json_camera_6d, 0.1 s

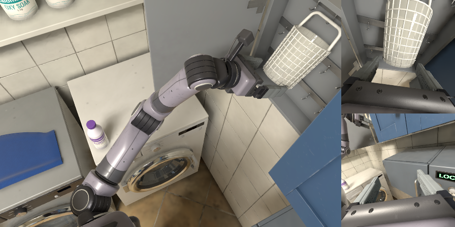R 236 610 531, 34 -76 55, 94 30 -16, 94. L 241 -92 652, 86 -3 51, 36 75 -56, 94. Camera 1136, -2 -53 -85
{"right": {"position": [0.236, 0.610, 0.531], "rotation": [0.046, -0.573, -0.818, 0.939, 0.304, -0.160], "gripper": 0.094}, "left": {"position": [0.241, -0.092, 0.652], "rotation": [0.365, -0.665, -0.651, 0.361, 0.746, -0.560], "gripper": 0.094}}

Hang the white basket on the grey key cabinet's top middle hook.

{"right": {"position": [0.236, 0.610, 0.531], "rotation": [0.046, -0.573, -0.818, 0.939, 0.305, -0.161], "gripper": 0.094}, "left": {"position": [0.206, -0.074, 0.656], "rotation": [0.336, -0.662, -0.671, 0.359, 0.748, -0.558], "gripper": 0.094}}
